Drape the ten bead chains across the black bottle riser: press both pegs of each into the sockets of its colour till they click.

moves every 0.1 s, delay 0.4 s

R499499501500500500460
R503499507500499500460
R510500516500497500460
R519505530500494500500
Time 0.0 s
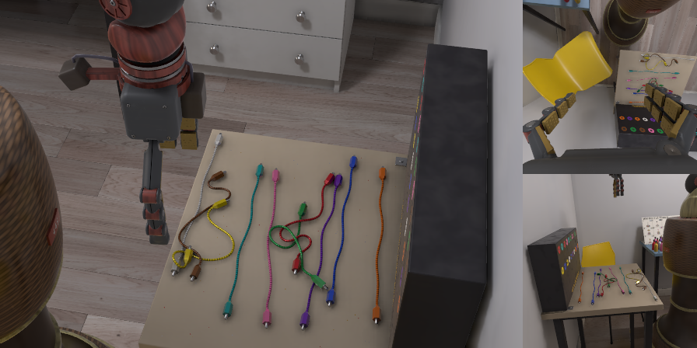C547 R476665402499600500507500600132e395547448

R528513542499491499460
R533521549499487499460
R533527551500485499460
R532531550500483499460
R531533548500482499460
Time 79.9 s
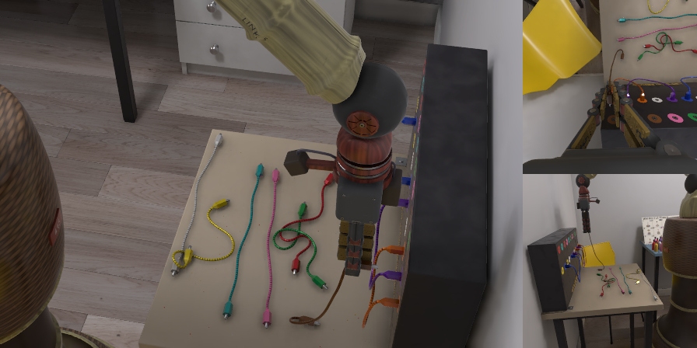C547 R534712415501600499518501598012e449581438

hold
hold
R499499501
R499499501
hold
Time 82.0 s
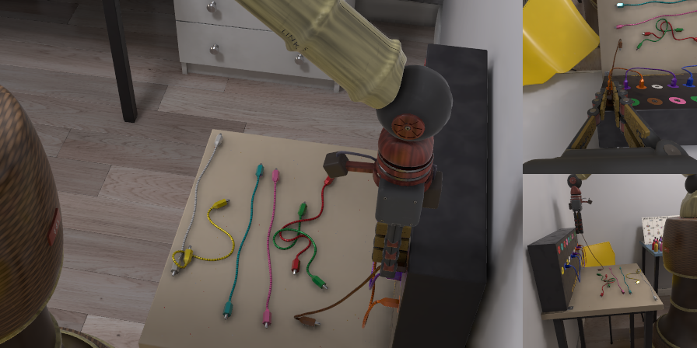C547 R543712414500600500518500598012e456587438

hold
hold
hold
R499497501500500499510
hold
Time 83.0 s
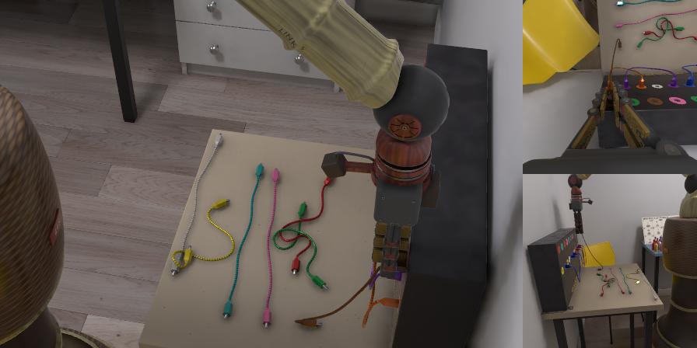C547 R543712414502600499518500598012e455586438

R486486503
R472484508
R454491515
R447509522500499501500
R454529527500498501500
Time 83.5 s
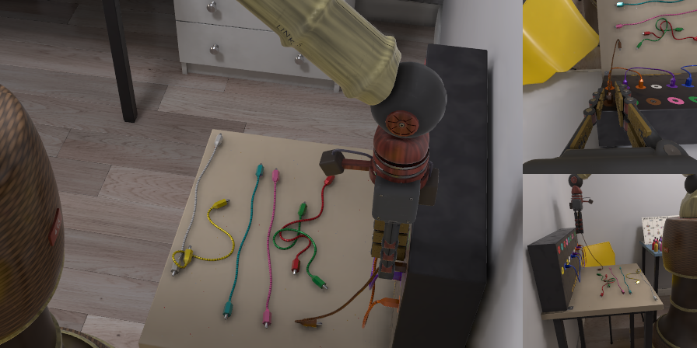C547 R542711414503600499518500598022e454585438

R471548528500498501500
R489559527500498501500
R500562524501497501500
R503562523
R503561519500498499500
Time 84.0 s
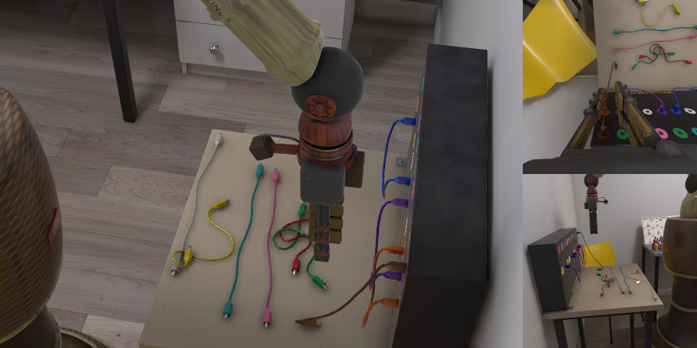C547 R520716424503600499517500599022e443575443

R501562515500498499500
R499556505
R498547493
R497531484
R496515481
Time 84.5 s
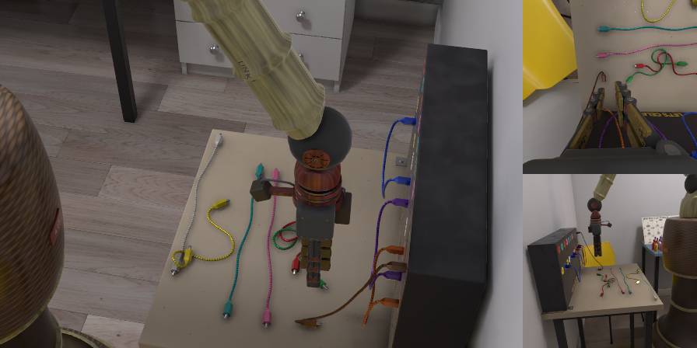C547 R521749436501600499513501599022e456592446

R497503485
hold
hold
hold
hold
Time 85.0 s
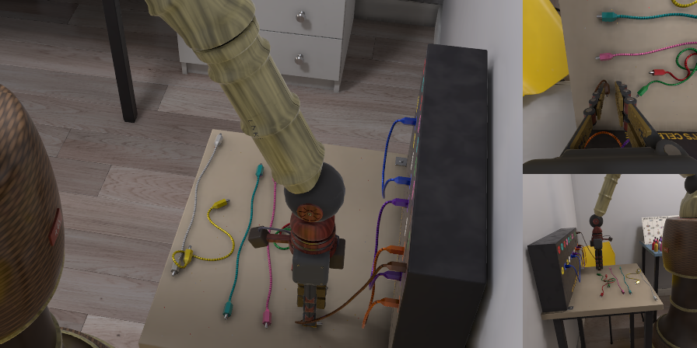C547 R520768432501600500512500599022e464608442

hold
hold
hold
hold
hold
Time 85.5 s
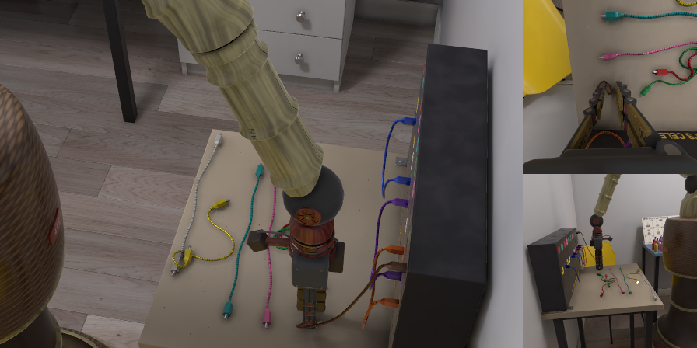C547 R519768431502600500512500599022e464608441

hold
hold
R499500498500493500500
R499502497500487500500
R499506498500490500500
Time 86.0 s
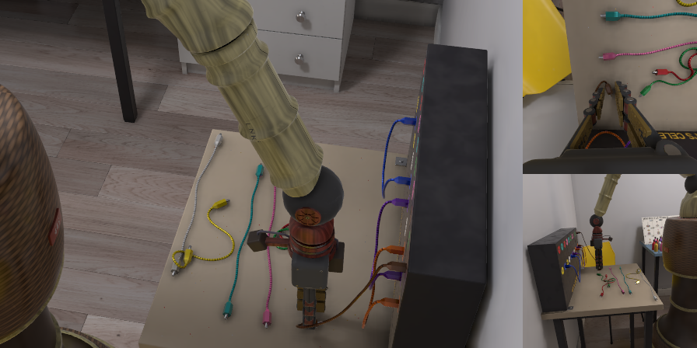C547 R519768430502600500512500599022e464608441

R499509499
R499510500
R499507500
R496503500
R493500500
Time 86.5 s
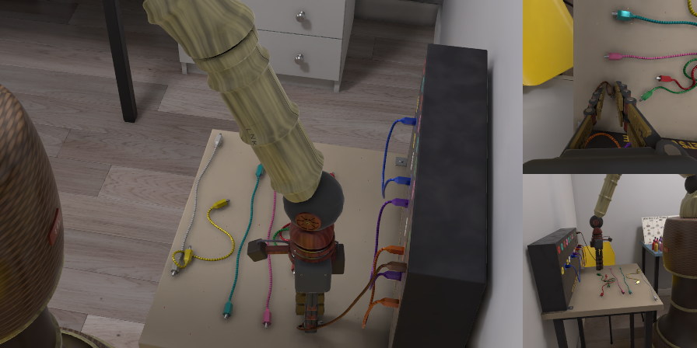C547 R519770430502600500500500600022e465610441

R491500500
R491501500
R494502500
R495503500
hold
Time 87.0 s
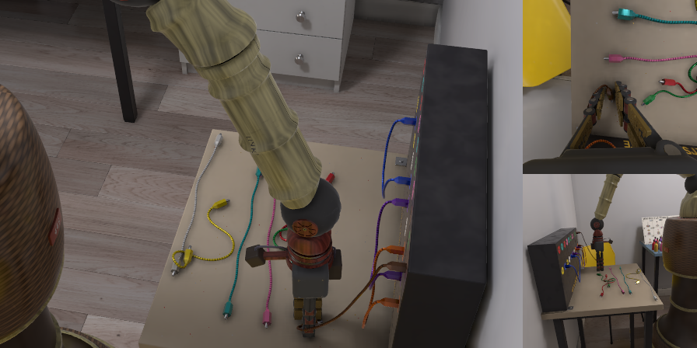C547 R518773430502600500500500600022e466612440

R496503500500499500478
hold
hold
R496503500499500501500
hold
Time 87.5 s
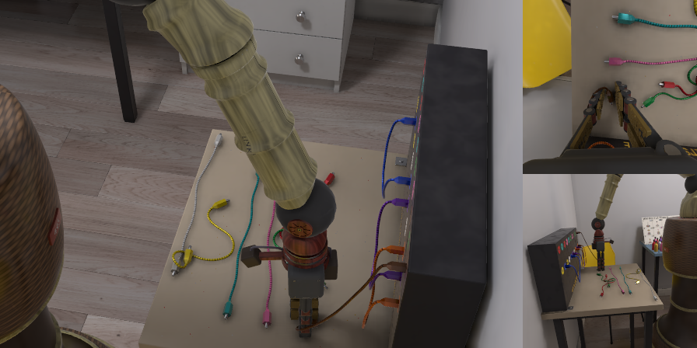C547 R517773430502600500500500600022e465612440

hold
hold
hold
hold
hold
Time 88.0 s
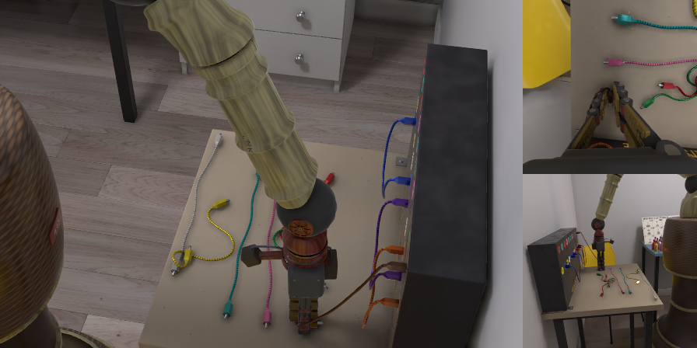C547 R517773430501600500500500600013e465612440

hold
R498490499
R499476500500501500500
R504454504500502499500
R507440508500504500500
R511433511500506500500
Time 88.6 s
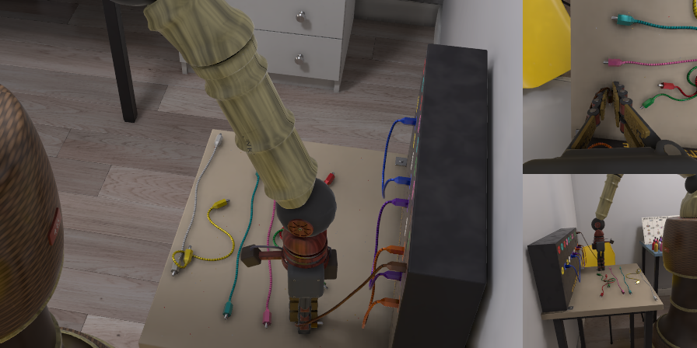C547 R517773430501600500500500600012e465612440

R514433513500507500500
R516434514500507500500
R517434514501507500500
R521437512501506501500
R527443509501505501500
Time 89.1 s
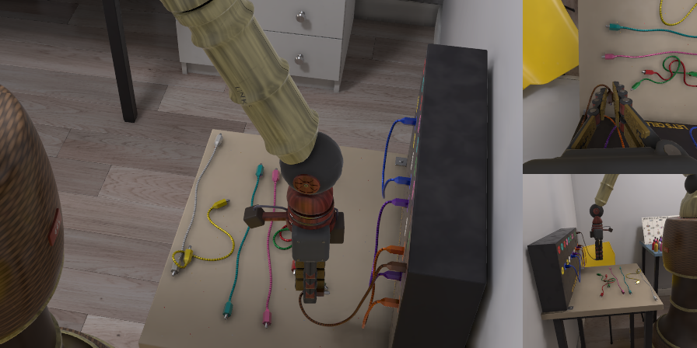C547 R520750433503600500505500600012e457595444

R534460504
R537477499500502500500
R530491496
R520496496
R508498498
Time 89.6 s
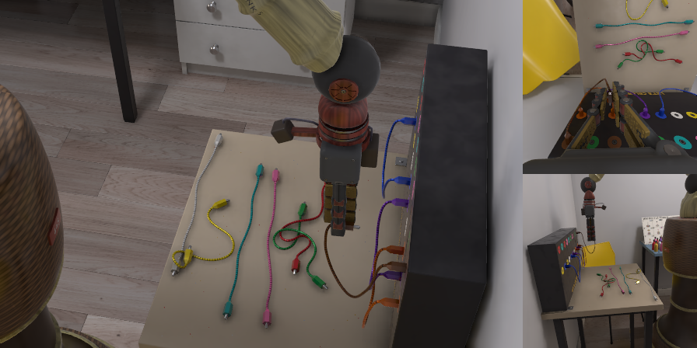C547 R530718439503600499516500599012e449580450

hold
hold
hold
hold
hold
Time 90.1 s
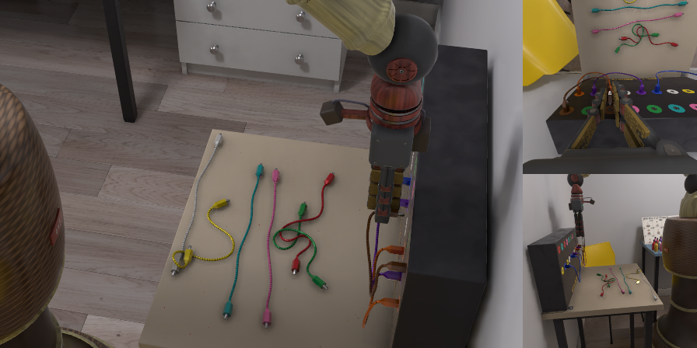C547 R544713438502600499518500598012e455584450

R499498499
hold
hold
R499498499
hold
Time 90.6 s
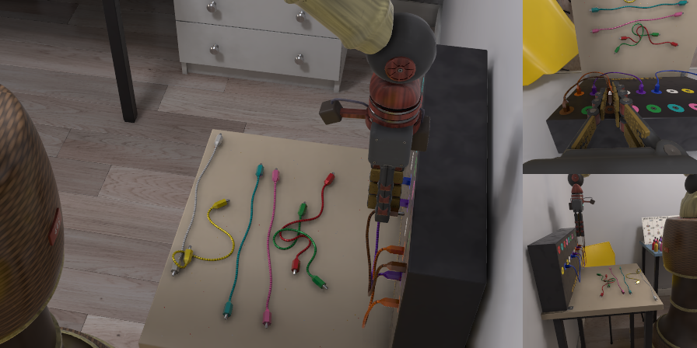C547 R544713438502600499518500598012e455584450

hold
hold
hold
hold
hold
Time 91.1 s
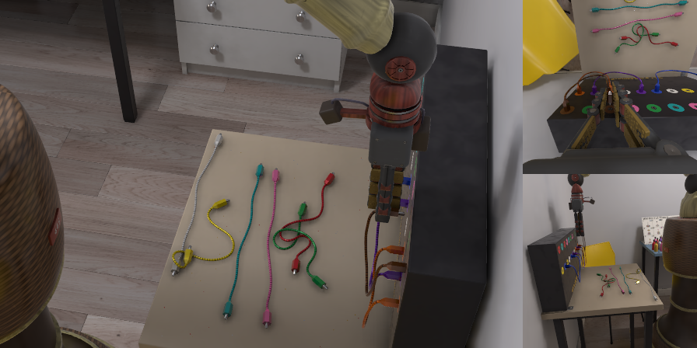C547 R544713438502600499518500598012e455584450

hold
hold
hold
R501498499
R503498498
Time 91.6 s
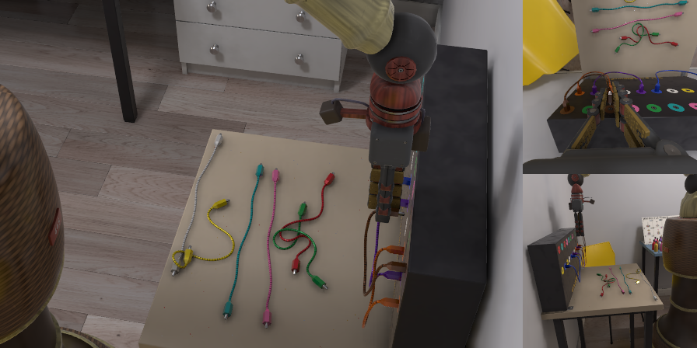C547 R544713438503600499518500598012e455584450

R505498498
R506498498
R507498498
R508498498
R512497497
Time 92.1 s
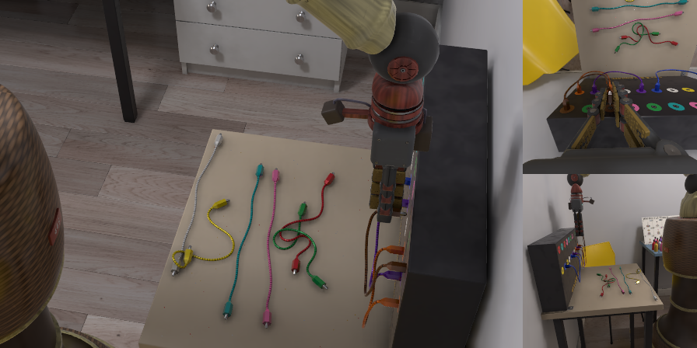C547 R544713438502600499518500598012e455585450

R515496496
R512497496
R508497497
R504498498500500497500
R500499499
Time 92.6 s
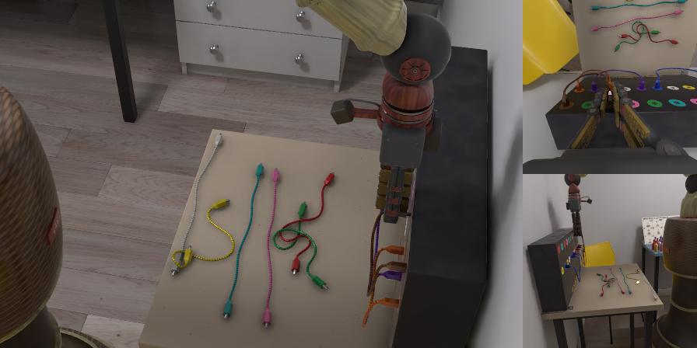C547 R547712437501600500518500598012e458588449

R499499499
hold
hold
hold
hold
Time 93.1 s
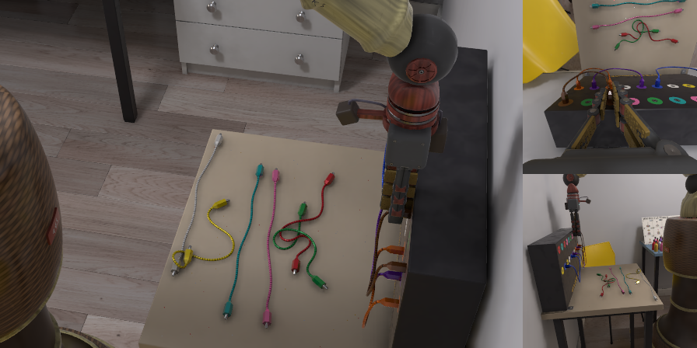C547 R548712437501600500517500599012e459588449

hold
hold
hold
R498498499500500500500
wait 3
R498498499500500500512
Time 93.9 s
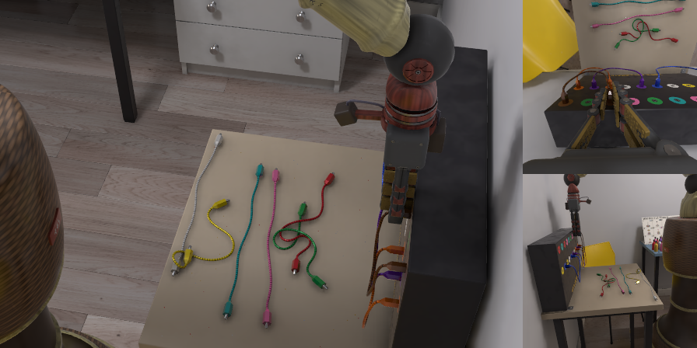C547 R548712437502600500517500599012e458587449

hold
hold
hold
hold
hold
R497496501
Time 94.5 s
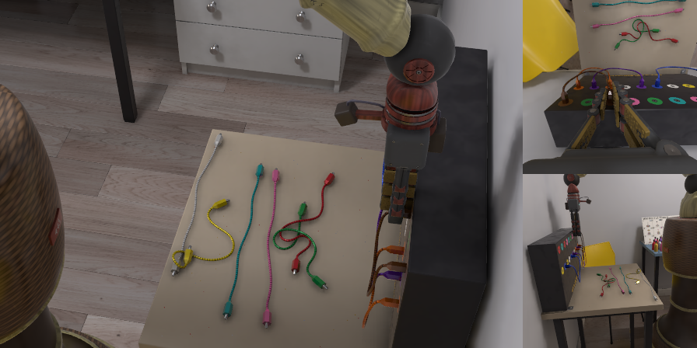C547 R548712437502600500517500599013e457587449

R490488503
R477483508500500499500
R458487517500498499500
R444498525500494500500
R441509530500491501500
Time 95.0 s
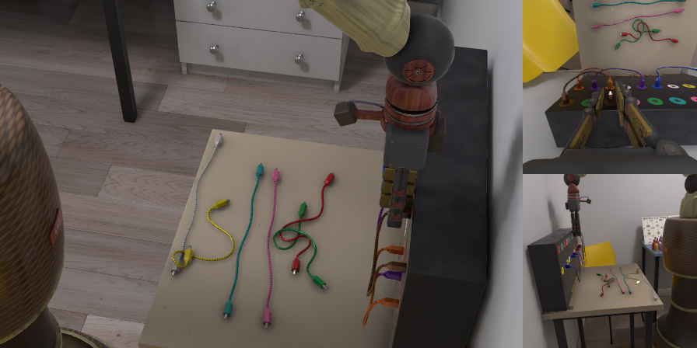C547 R548712437502600500517500599024e457586449

R446520533500488501500
R451528535500486501500
R455532537500484501500
R458534538500483501500
R459536538501483501500
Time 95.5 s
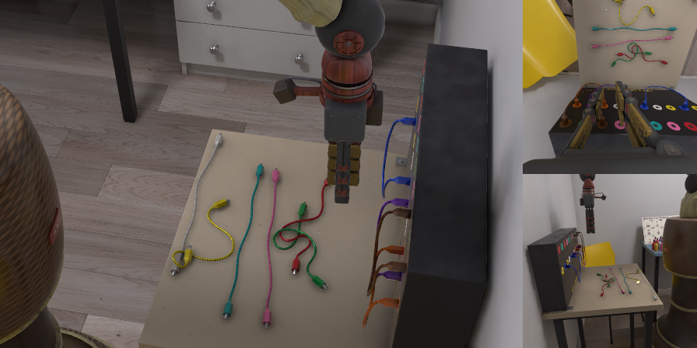C547 R526709447503600500510500600024e443573454

R460537538501483501500
R461538538501483500500
R462539538501484500500
R463542536501485500500
R467545534501487500500
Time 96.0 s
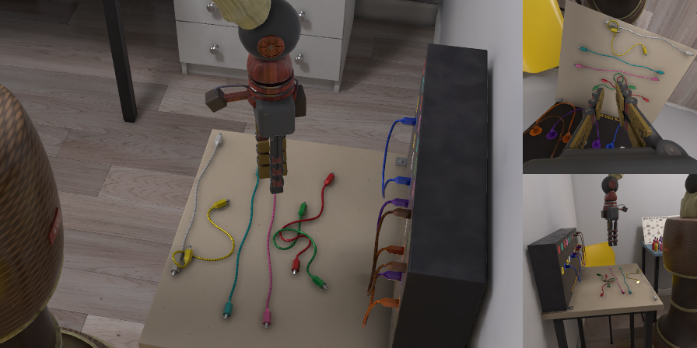C547 R505725465502600499484501599024e438573464

R472547528501490500500
R480544519501494500500
R488537511
R495526505
R497516501
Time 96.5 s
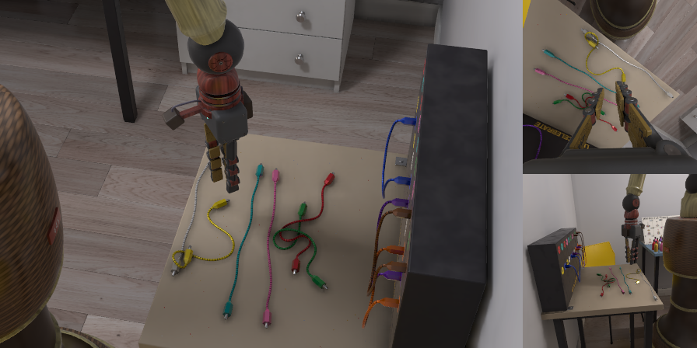C547 R485747485502600500456501590024e443583477

R499506500500500500500
hold
hold
hold
hold
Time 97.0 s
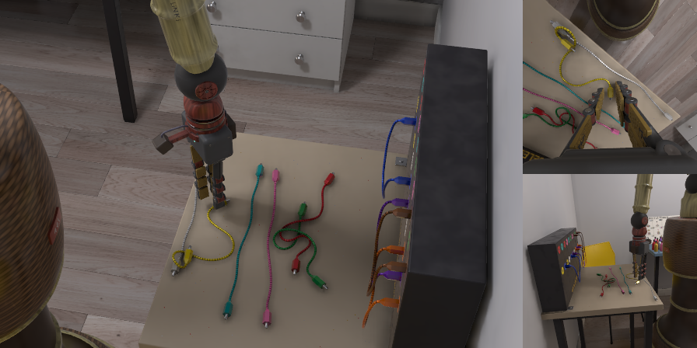C547 R478767493501600501449500586024e450597483

hold
R499497499
hold
hold
hold
R500503498
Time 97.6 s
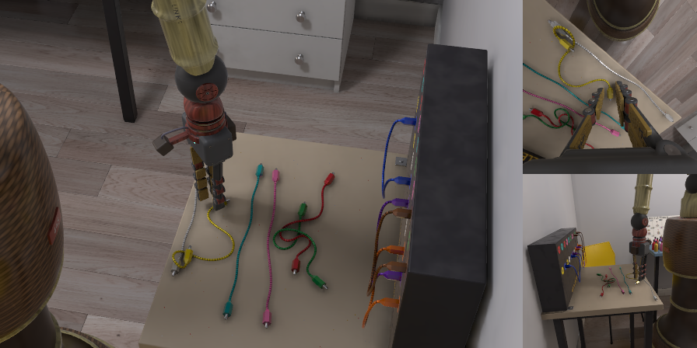C547 R478768493501600500449500586024e450597484

R500507497
R500510497
R500510499
R499508499
R498505499
R499502499
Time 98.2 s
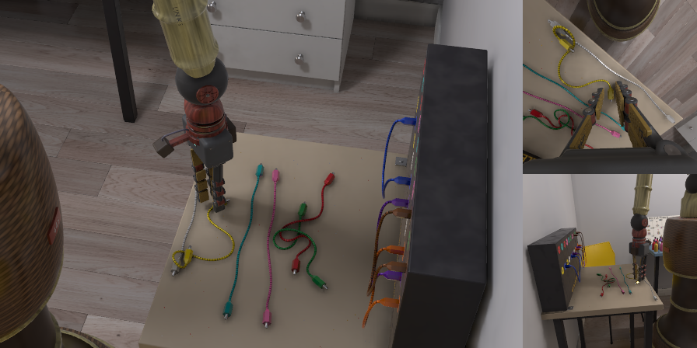C547 R478769492501600500449500586024e451598484

R499502499500500499476
hold
hold
hold
hold
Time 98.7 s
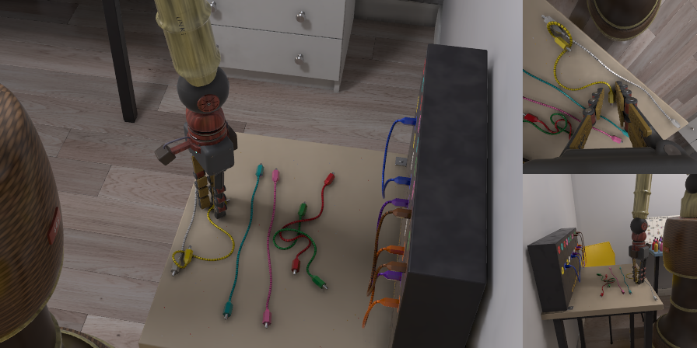C547 R478773492501600501449500586024e453602484

R499501498500500499500
hold
hold
hold
hold
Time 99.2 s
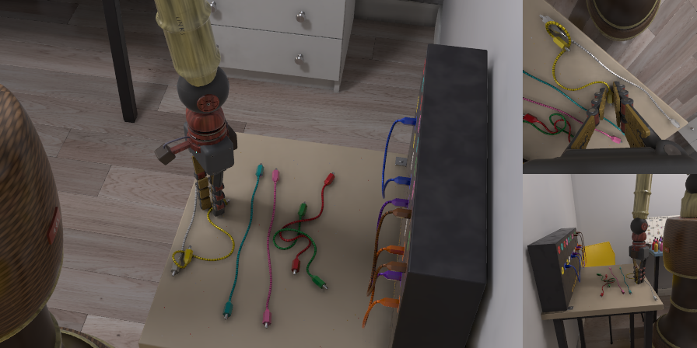C547 R478773492501600501450500586013e453602484

hold
hold
R500489497
R501475495500502500500
R505456491500507500500
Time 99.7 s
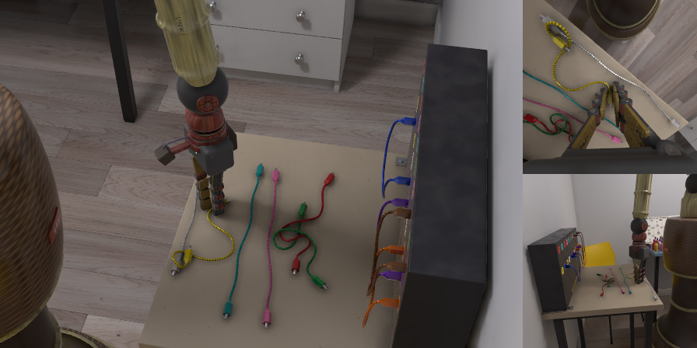C547 R478773492501600501450500586012e453602484

R507445487500512500500
R510438482500517500500
R510437478500521500500
R509438477500523500500
R507440477500524501500
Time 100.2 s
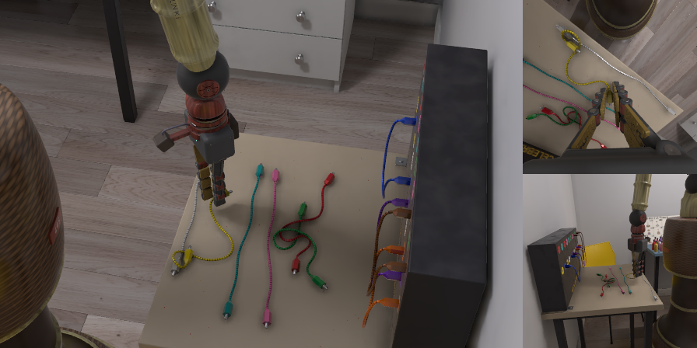C547 R480761490502600501455500590012e449594481

R503444477500522501500
R501447478500519500500
R496449479499517500500
R494449481499514501500
R490450482500510501500
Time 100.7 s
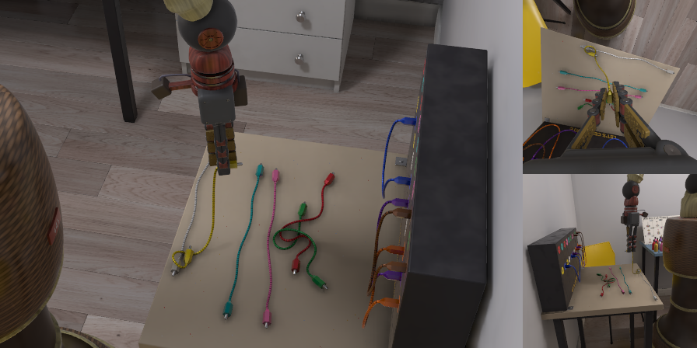C547 R485729479503600501492500600012e432571470

R490452483500506501500
R494458487
R503466490
R521475493
R538483494
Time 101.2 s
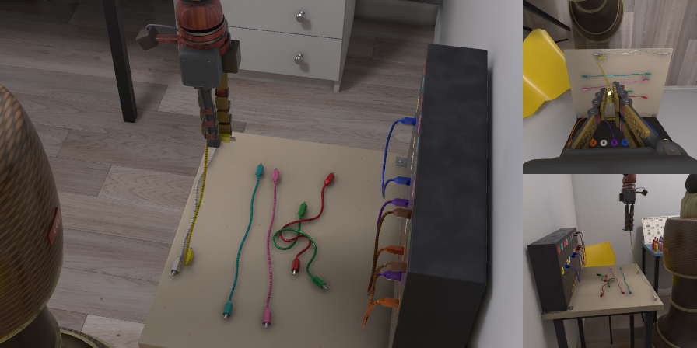C547 R483706470503600500516500599012e412557464

R547489494
R547492493
R545494493
R544496494
R545500494
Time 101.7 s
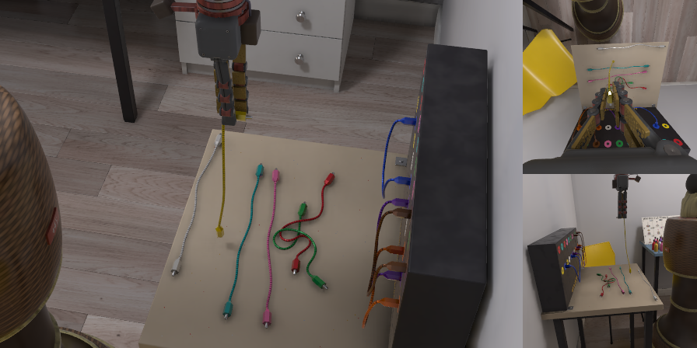C547 R489690465502600500518500598012e408554462

R546504494
R546509494
R543511496
R532511508
R520509521
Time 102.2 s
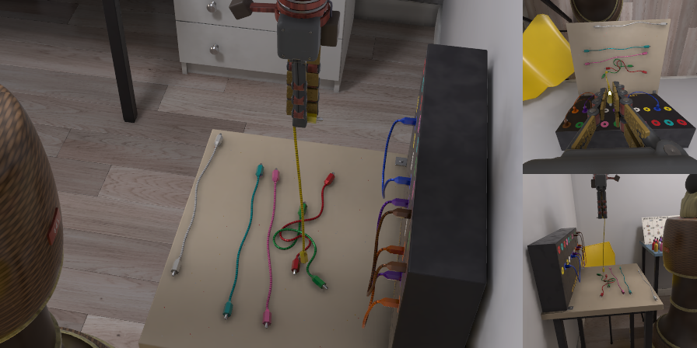C547 R517689462501600500518500598012e426561461

R510507532
R507505537
R506505538
R507507537
R506512536
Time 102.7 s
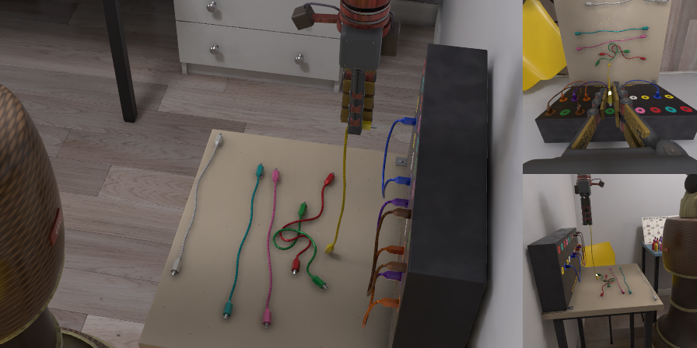C547 R535696467502600499518500598012e442571463

R506517535
R505526536
R506534538
R507539541
R509540544
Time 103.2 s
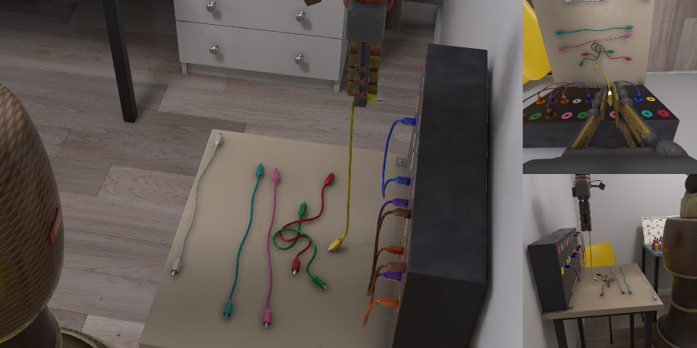C547 R539700485502600499518501598012e448576472

R514540543
R520538540
R527530530
R531521519
R527511507
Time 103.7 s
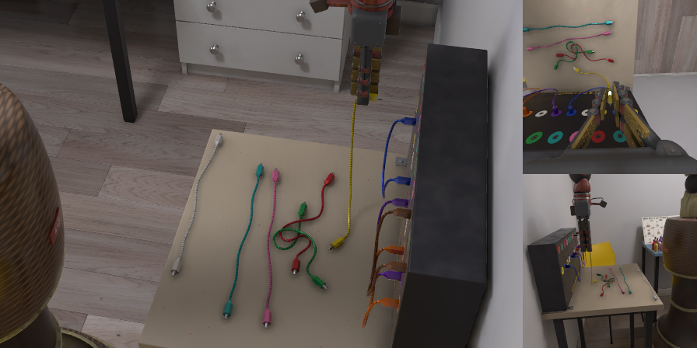C547 R544720509501600499518501598012e457590483

R519504500
R510498497
hold
hold
hold
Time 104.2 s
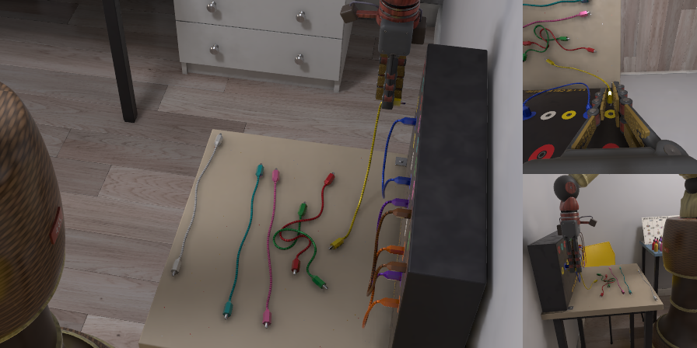C547 R557734521501600499518501598012e468610492

hold
hold
hold
hold
R501497498
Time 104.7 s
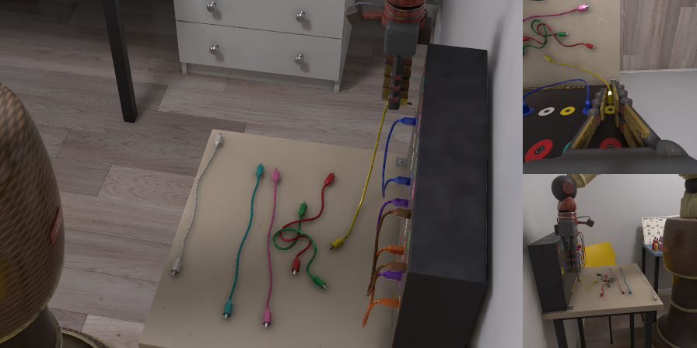C547 R559734521502600499518500598012e470612492

R504497497
R506498497
R506498498
R507497498
R508496498
R511495497
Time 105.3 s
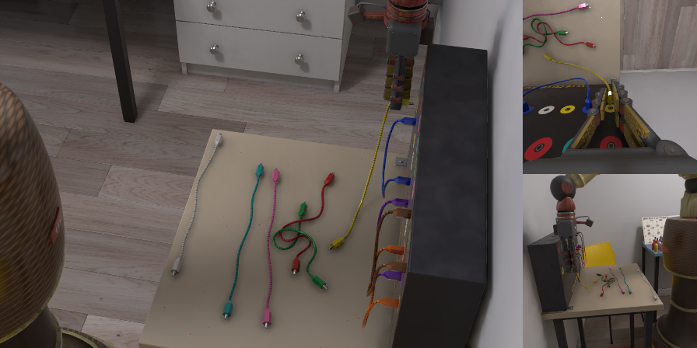C547 R560733520502600499518500598012e470613491

R514495496
R513495496
R510496497
R503496498
R499497499
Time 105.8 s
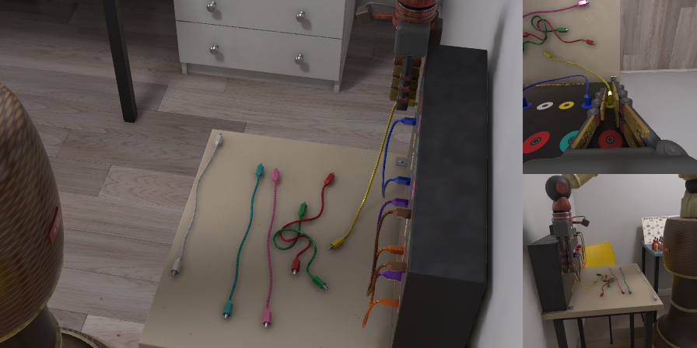C547 R563733520501600499518501598012e473617491

R498497499
hold
hold
R498497499500500500500
hold
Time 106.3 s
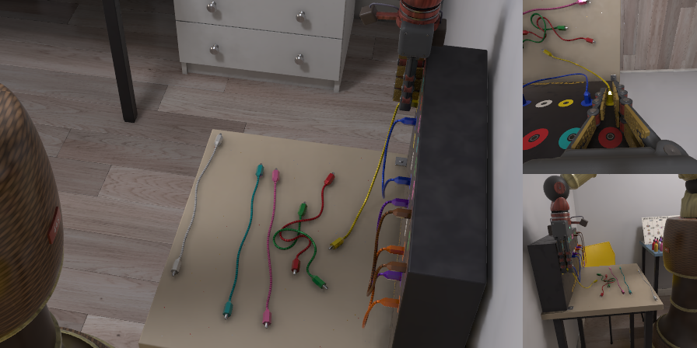C547 R564733520501600500518500598012e473618491

hold
hold
R498497499500500499512
hold
R497497499500500500500
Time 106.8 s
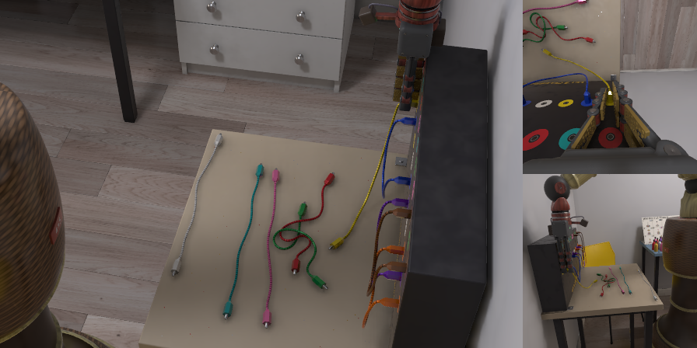C547 R564733520501600500518500598012e472616491

hold
hold
hold
hold
hold
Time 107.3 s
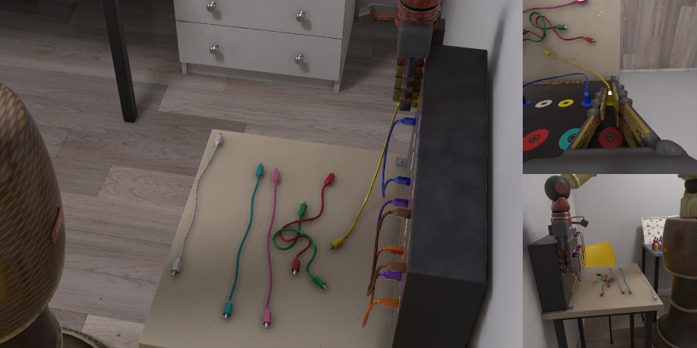C547 R564733520501600500518500598014e472616491

R497495499
R490486499500501499500
R478481496500506499500
R461487489500518499500
R453498481500530500500
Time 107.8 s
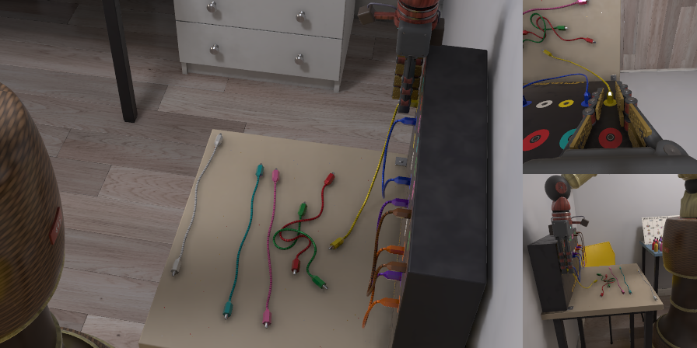C547 R564733520501600499518500598024e472616491

R460508475500538501500
R473514471500541501500
R483518469501542501500
R489517468501542500500
R490515469500542500500
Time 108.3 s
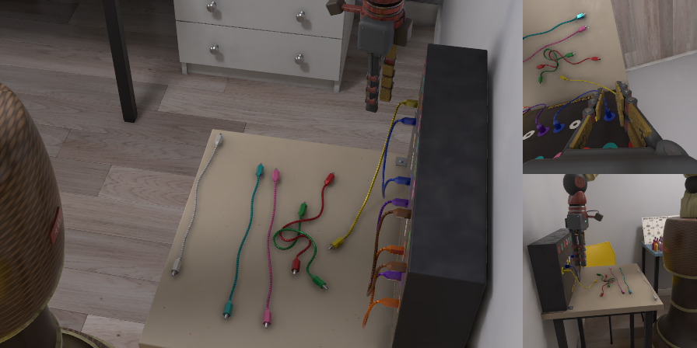C547 R548729514503600499547500588024e464601489

R491514469500542500500
R492514469500542500500
R493516468500542500500
R493518469500542500500
R492521468500542500500
